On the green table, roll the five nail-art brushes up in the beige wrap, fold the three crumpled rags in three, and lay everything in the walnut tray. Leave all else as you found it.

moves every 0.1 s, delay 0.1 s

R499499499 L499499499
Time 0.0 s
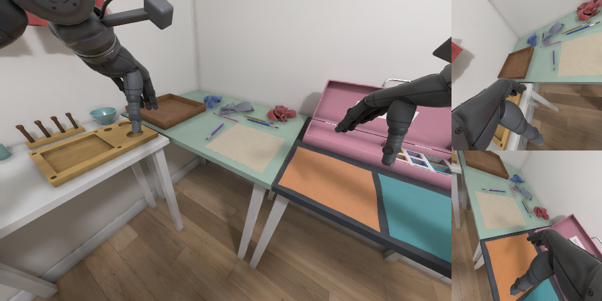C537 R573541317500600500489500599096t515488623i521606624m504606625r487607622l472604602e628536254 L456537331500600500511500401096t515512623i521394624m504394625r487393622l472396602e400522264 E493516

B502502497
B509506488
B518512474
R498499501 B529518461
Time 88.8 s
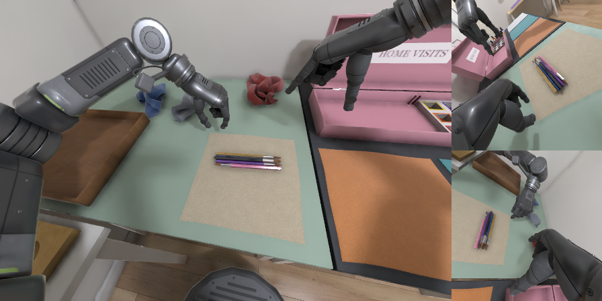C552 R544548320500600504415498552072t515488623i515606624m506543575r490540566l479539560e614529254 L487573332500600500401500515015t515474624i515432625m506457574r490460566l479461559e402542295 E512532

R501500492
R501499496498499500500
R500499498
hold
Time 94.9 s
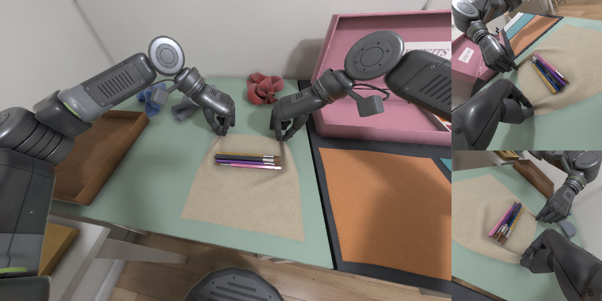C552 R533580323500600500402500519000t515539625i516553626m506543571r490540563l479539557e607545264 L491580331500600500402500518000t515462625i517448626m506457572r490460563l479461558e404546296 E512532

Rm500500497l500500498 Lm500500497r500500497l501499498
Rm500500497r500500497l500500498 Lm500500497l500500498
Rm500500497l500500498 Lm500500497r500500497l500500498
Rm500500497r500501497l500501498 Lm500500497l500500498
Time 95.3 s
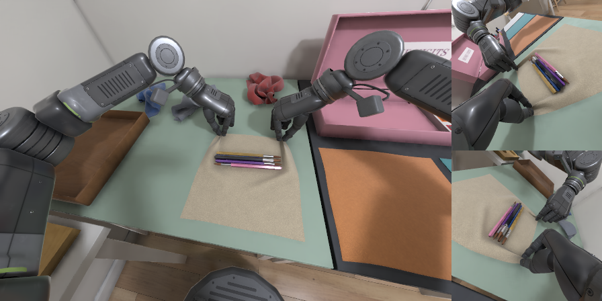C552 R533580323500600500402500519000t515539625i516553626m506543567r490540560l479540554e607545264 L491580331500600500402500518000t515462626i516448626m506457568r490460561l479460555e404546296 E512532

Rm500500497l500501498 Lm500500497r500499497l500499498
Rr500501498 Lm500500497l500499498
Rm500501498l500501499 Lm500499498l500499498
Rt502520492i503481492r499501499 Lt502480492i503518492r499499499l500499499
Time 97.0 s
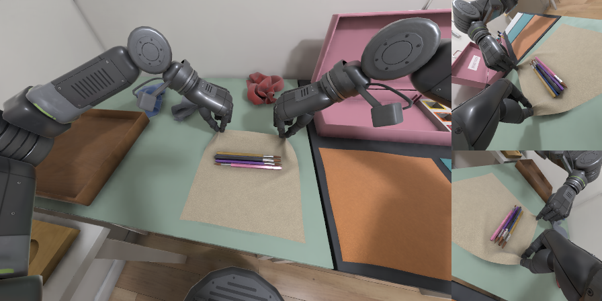C552 R532573320503599514402500519000t514539625i517552626m506544563r490543556l478542551e611542260 L490573328503599514402500518000t514461625i517448626m506455563r490457556l478459551e399542293 E512532

hold
hold
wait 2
L501499498
hold
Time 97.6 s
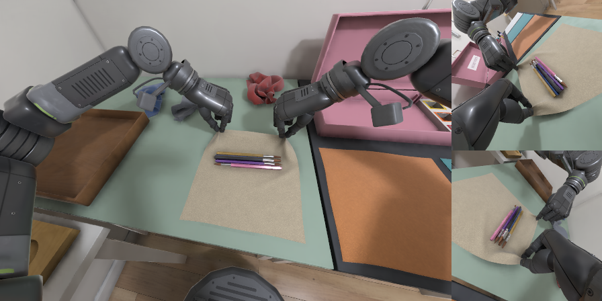C552 R532573320503599513402500519000t514539625i517552626m506544563r490543556l478542551e611542260 L490573328503599513402500518000t514461625i517448626m506455563r490457556l478459551e399542293 E512532

hold
hold
R498492492507500499500 L499493492507500499500
R497486485514500498500 L497487485514500497500
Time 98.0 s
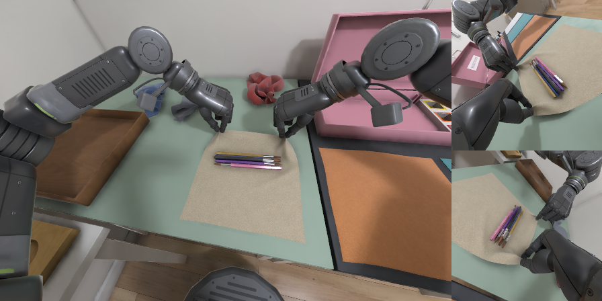C552 R532573319503599515402500519000t514539625i517552626m506544563r490543556l478542551e611541259 L490573327503599516402500518000t514461625i517448626m506455563r490457556l478459551e398541292 E512532

R496483479518500497500e514489482 L495483479518500497500
R496486476518500496500e513488482 L495486476518500497500
R496492475517500497500 L496492475516500497500
R496497474515500497500 L496497474515500497500
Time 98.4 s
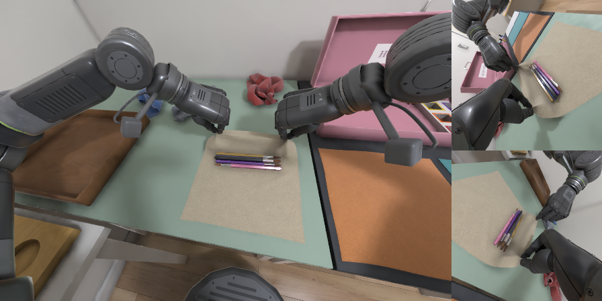C552 R531568312508592539402500519000t514539625i517552626m506544563r490543556l478542551e617538253 L489568320507592539402500518000t514461625i517448626m506455563r490457556l478459551e390540286 E512532

R495500474514499498500 L495500475514500497500
R495503474513499497500 L495503474513500497500
R495508475511500498500 L495508475511500498500
R496511477510500498500 L496511477510501498500
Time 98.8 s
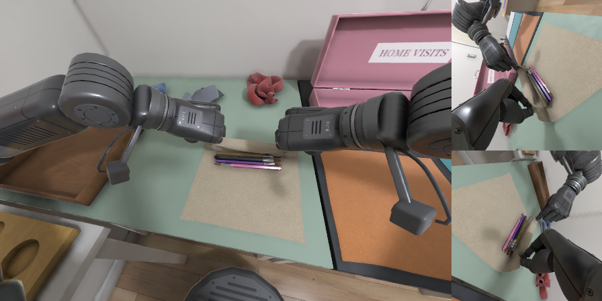C552 R529569303510583555402500518000t514539625i517552626m506544563r490543556l478542551e621538247 L487569311510583555402500518000t514461625i517448626m506455563r490457556l478459551e384541280 E512532

R497514480509500498500 L497514480509501498500e490506489
R497514484507500498500 L497514483507500499500e491505491
R497513487504500499500 L498513487504500499500e495505494
R498510491502500500500 L499510491
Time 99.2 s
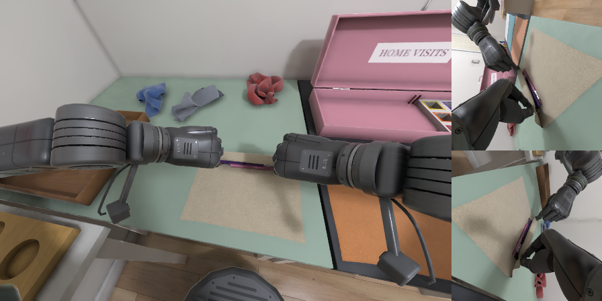C552 R528574297512577562402500518000t514539625i517552626m506544563r490543556l478542551e622541246 L486574305512577562402500518000t514461625i517448626m506455563r490457556l478459551e380543277 E512532

L499506495
hold
R500499499
hold
hold
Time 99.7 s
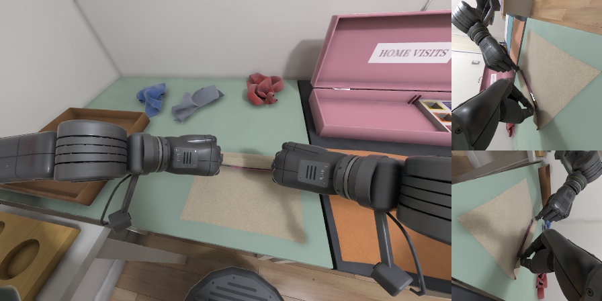C552 R528576296512577563402500518000t514539625i517552626m506544563r490543556l478542551e622542246 L486576303513577562402501519000t514461625i517448626m506455563r490457556l478459551e379544276 E512532

hold
R501499499m500501500 L500499499501500500500
R501499498t503516493i502485493m500500502r500499502l500499501 L499499499t502483494i502514494m500500502r500501502l501501501
Rt502499498i500503499m500499507r500499503l501497503 Lt501500498i500497499m500501507r500502507l501501503
R501499497t502487499i499514499m500500508r500498508l501498507 L499499499t501512499i499483500m500500508r500502506l501502507
Rt502485500i499516500m500500505r500498507 L499499499t501515499i499483499m500500506l500501505
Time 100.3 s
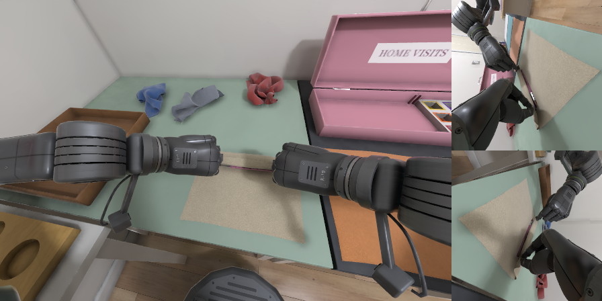C552 R528576295512577563402500518000t513539625i516553626m506544566r490542558l478540552e622542246 L486576303513577563402501519000t514461625i516447626m506456566r490459558l478459552e379544276 E512532

R501499497i498515500m500501503l500500504 L498499499r500500502
R501499498t500494500i499506500m500500502r500499503l500500502 Lt500506500i499495500m500500502r500500502l500500502
R501499498t500499500m500500502 L499499499t500501500i499500500m500500502r500500502
Ri500499500 Lr500500502
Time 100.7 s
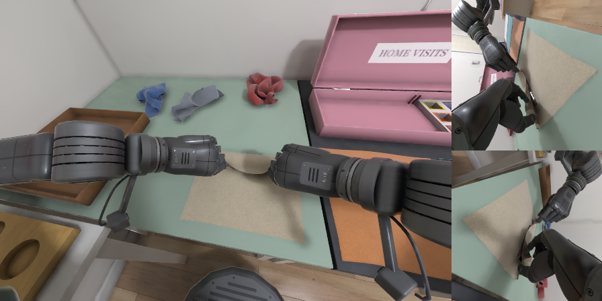C552 R529576295512577563402500518017t515525624i515569625m506545572r490540565l479539559e623543245 L485576303513577563402501519017t515475624i515430625m506456572r490459563l478461558e379545275 E512532

Rm500499501 L500499499499500501500i500501500m500500502r500500502l501500502
hold
Rm500499501 L500499499500500500500
hold
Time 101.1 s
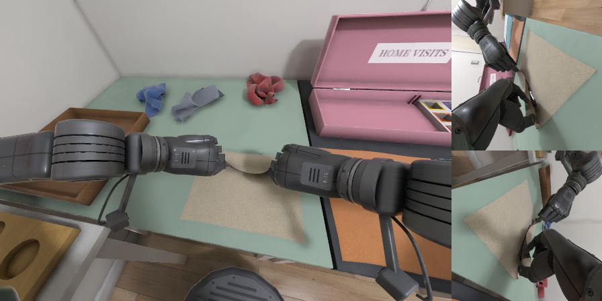C552 R529576294512577563402500518016t515525624i515568625m506544573r490540566l479539559e623543245 L485576303512577562402500519016t515475624i515431625m507456574r490460566l479461560e379544275 E512532

hold
hold
hold
R502497494496500501500 L496497493496500501500
R503495489491500502500 L493495489491500502500
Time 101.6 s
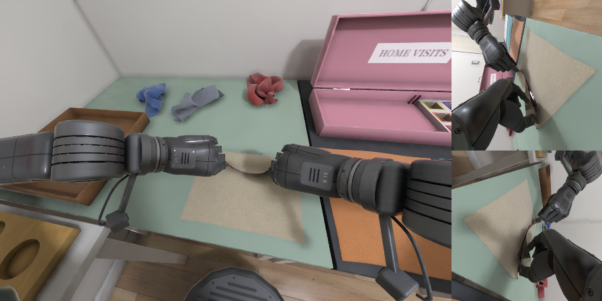C552 R529576294511578562402500518016t515525624i515568625m506543574r490540566l479539559e623542244 L484576302512578561402500519016t515475624i515431625m507456574r490459566l479461560e378544275 E512532

R504493486488500502500 L492492487488500502500
R503492487487500502500e502488494 L493491489487500502500
R503492488487500502500 L493491490487500503500
R503490489487500503500 L493490490488500503500
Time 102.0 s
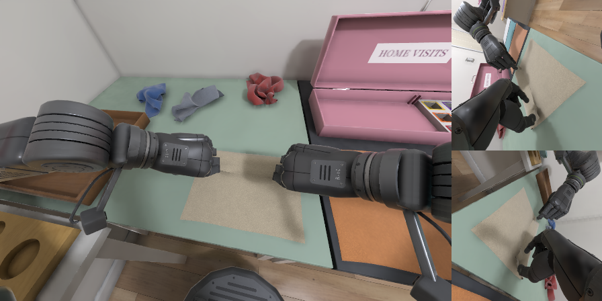C552 R530574289509587548402500518016t515525624i515568625m506543574r490540566l479539559e624538242 L481573298510588547402501519016t515475624i515431625m507456574r490459566l479461560e377542273 E512532

R503490488487500503500 L494489490488500503500
R502488489488500503500 L494488490488500502500
R501488490488500502500 L495488491487500502500
R501489491488500502500 L495488492488500502500
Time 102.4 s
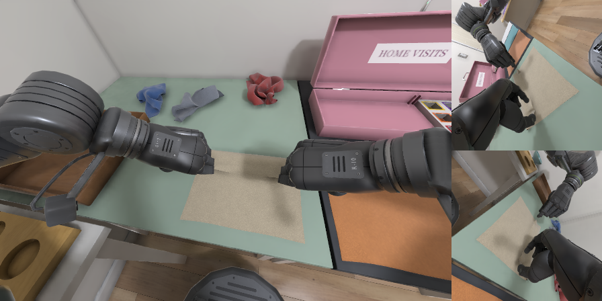C552 R531571284506594534402500518016t515525624i515568625m506543574r490540566l479539559e624537241 L479570294507594534402501519016t515475624i515431625m507456574r490459566l479461560e378541274 E512532

R501492494492500501500 L497492494492500502500
hold
hold
hold
